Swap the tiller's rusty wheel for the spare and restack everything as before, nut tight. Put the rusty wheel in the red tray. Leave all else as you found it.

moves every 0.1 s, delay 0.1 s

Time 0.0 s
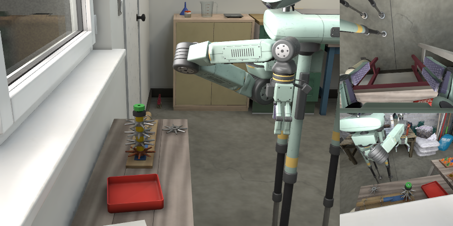C520 R584621549500600500489500401120e514578603

hold
B499502500
B496507500
B493515500
B489522500
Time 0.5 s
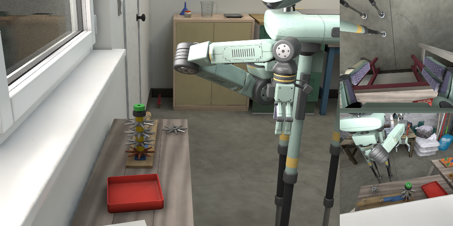C520 R585621547500600500489500401120e515578602

B486528500
B484533501
B482537501
B481538500
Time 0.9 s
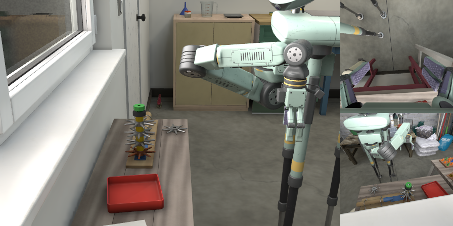C520 R589621536500600500490500401120e519579590

B480540500
B481539500
B483536500
B484532500
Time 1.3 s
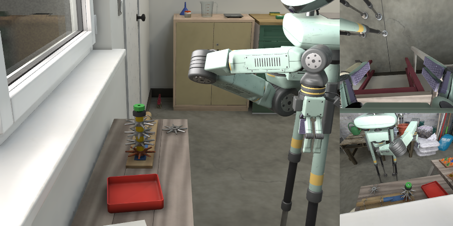C520 R596621515500600500490500401120e526578572

B486526501
B489521501
B493515500
B497508500
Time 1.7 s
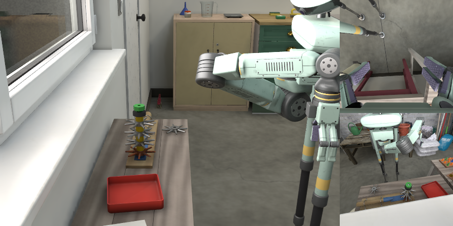C520 R601621505500600500490500401120e531578559

hold
hold
hold
hold
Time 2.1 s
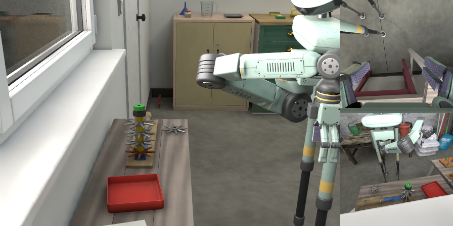C520 R601621503500600500490500401120e531578557

R499500500500500500475
R492499504
R484497508500501500500
R471495514500503500500
R460493519500504500500
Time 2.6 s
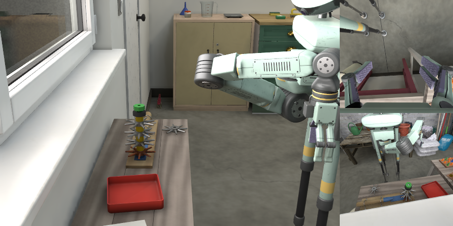C520 R598620505500600500489500401107e529579560

R453492523500504500500
R451492524501504500500
R450492524501504500500e491502553
R449492524500504501500e496497556
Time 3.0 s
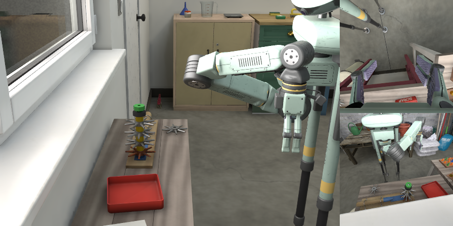C520 R581617513500600499484500401095e522585579

R450491524500504501500e502494554
R449492524501504500500e505495551
R451492524501504500500e509492547
R451492524500504501500e509496540
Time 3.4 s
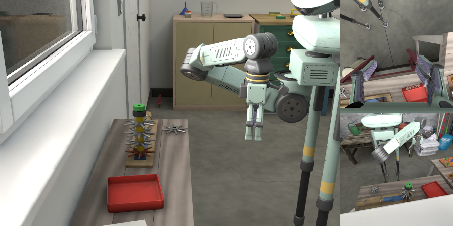C520 R556613525501600500477500403095e522583603

R449491524500504501500e511496537
R449492524501504501500e512494532
R450492524501505501500e511496527
R450492524500505501500e514491524
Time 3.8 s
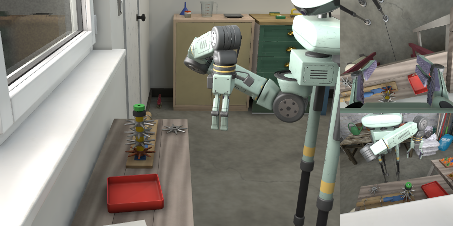C520 R537610535501600500472500404095e527581620

R450492523500504501500e512492519
R450491524500504501500
R452492523500504501500
R457493520501503501500
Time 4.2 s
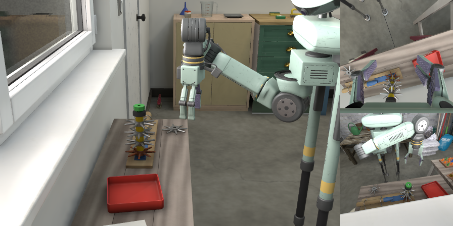C520 R513606547501600500465500406095e531580628

R467495515501502501500
R478497509500502501500
R487498505
R494499502
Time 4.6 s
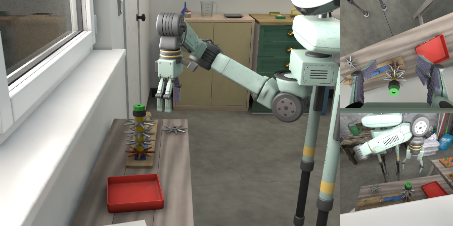C520 R498603554500600500461500408095e531581629

hold
hold
R500500500
hold
hold
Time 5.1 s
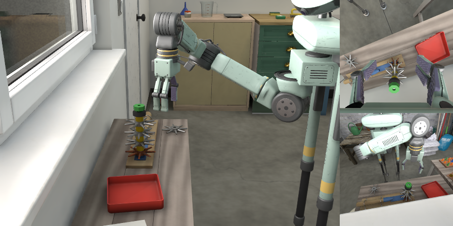C520 R497603555500600500461500408095e531581629

R497500501500514500467
R494500502500528500500
R492499504500539500500
R491499505500546500500
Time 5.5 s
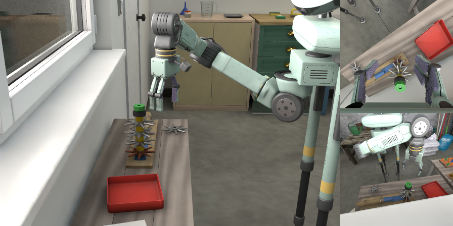C520 R495603556500600500437500423085e532579629

R490499505500548500500
R490499505500549500500
R490499505500550500500
R490499505500549500500e503494499
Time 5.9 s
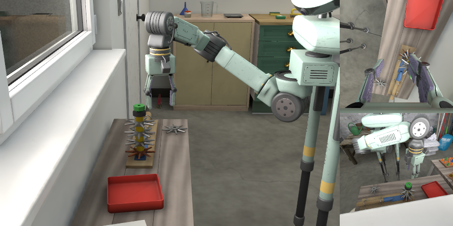C520 R491603558500600500401500485062e536573629

R489499505500550501500e501497499
R489500505500549501500e500500499
R490499505500550500500e500500499
R490499505500550500500e502496498
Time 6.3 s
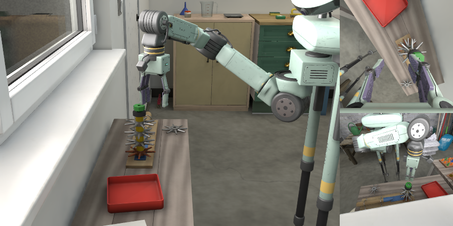C520 R486602561500600500418500558062e537571629

R490499505500549501500e499500498
R490499505500549501500e499500498
R489500505500550500500e498501497
R490499505500550500500e498501497
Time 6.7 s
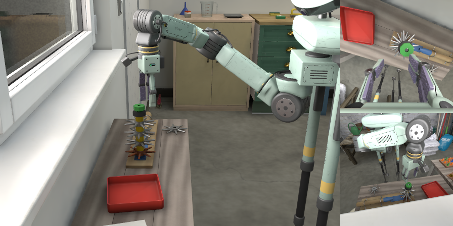C520 R481602563500600500480500598062e537570628

R490499505500549500500e500497497
R490499505500549500500e498500497
R490499504500550500500e498501497
R490500504500549500500e501496496
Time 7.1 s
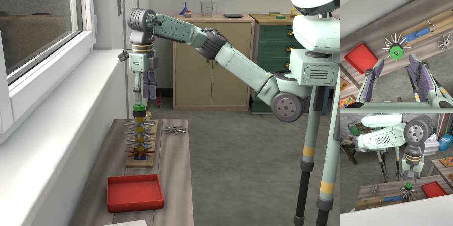C520 R477601565501600500552500585062e536570627

R491499504501542501500e499498496
R493499504501534501500e496505498
R495501503500522500500
R498500501500512500500
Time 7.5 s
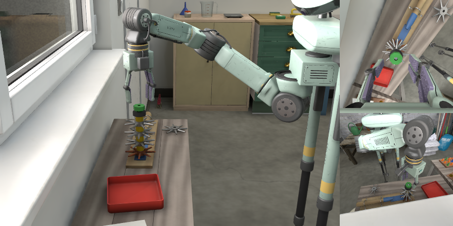C520 R473601567500600500590500543062e535571625

R499499500500505500500
R500500500
hold
hold
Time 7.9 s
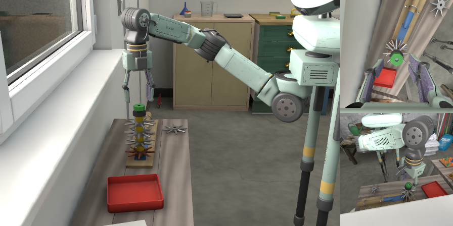C520 R473601567500600500593500536062e535570625

hold
R500506500500501500483
R501511500
R501513501500501500500
R500511500
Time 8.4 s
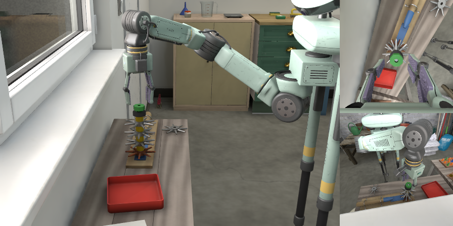C520 R473604567500600500594500535055e535571626

R500510500
R500509500
R500506500
R500503500
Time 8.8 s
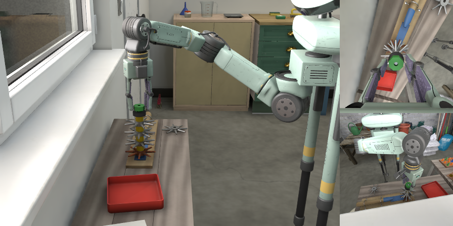C520 R473608567500600500594500535045e535573628

hold
hold
R500500500
hold
R500500500500500500475
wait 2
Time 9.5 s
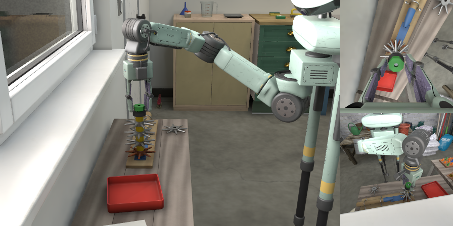C520 R473609567500600500594500535045e535573628

hold
hold
hold
hold
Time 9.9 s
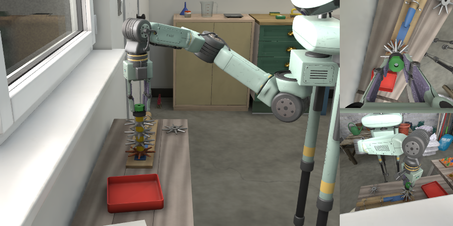C520 R473609567500600500594500535034e535573628

hold
R500500500500497500500
R500500500500481500500
R500500500500462500500
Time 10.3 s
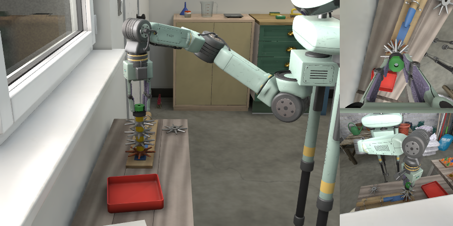C520 R473609567500600500593500536033e535573628

R500500500500450500500
R500500500500445500500
R500500500500443500500
R501500500500443500500
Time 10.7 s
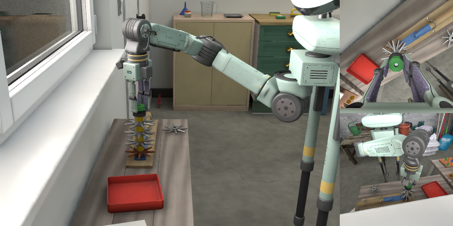C520 R473609567500600500550500587033e533578628

R501500500500444500500
R501500500500443500500
R501500500500444500500e498504500
R500500501500443500500e500501501
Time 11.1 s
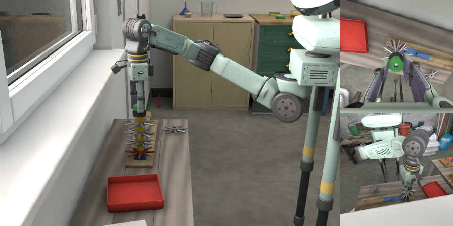C520 R473609567500600500468500595033e530582628

R500500501500445500500
R500500501500443500500e501498501
R500500501500442500500
R500500501500443500500
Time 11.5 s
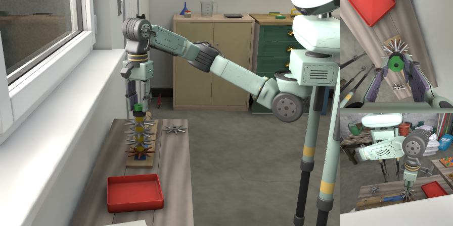C520 R473609567500600500412500547033e530582628

R500500501500445500500e501498500
R500500501500444500500e503494501
R500500501500443500500
R500500501500444500500e500500500
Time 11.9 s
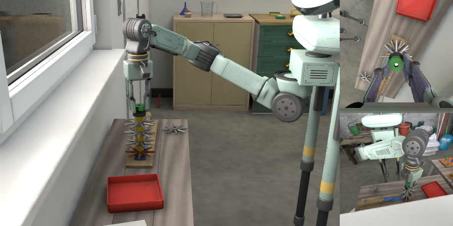C520 R473609567500600500411500454033e530582628

R500500501500444500500e501497500
R500500501500444500500
R500500501500444500500e501499500
R500500501500444500500e502497500
